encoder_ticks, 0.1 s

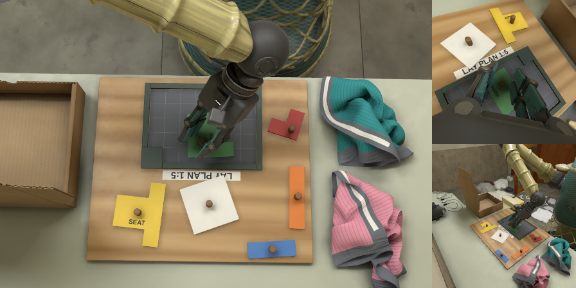R joints 134 32 47 132 81 81 137, 620 -181 50, 42 -43 -80, -72 -69 -1, 36. Torso joints 423. Camera 834 -162 911, -23 1 -97, 2 100 1
3575,2411,2585,3548,2966,2971,3606,36,423

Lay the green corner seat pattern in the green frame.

3572,2411,2583,3548,2961,2969,3608,36,423
